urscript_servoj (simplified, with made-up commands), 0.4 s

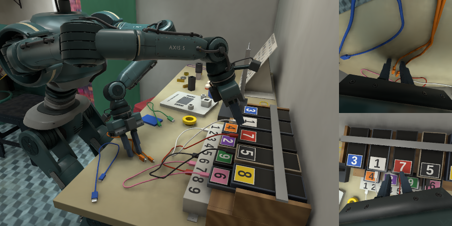R joints 106 23 -111 69 98 -60 26, 652 -117 179, 40 14 -90, 33 -94 0, 24. L joints 97 -14 -117 101 -118 62 -80, 338 -153 15, 38 -20 -90, 46 89 0, 24. Torso joints 349. Base. Camera 661 -769 503, -28 85 -45, 95 31 1
right: servoj([1.8530, 0.3971, -1.9299, 1.1996, 1.7101, -1.0394, 0.4574])
right: rq_move(199)
left: servoj([1.6850, -0.2430, -2.0404, 1.7686, -2.0586, 1.0835, -1.3976])
left: rq_move(200)
set_torso([0.349])
set_base([0.000, 0.000, 0.0000])

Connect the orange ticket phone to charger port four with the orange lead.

left: rq_move(255)
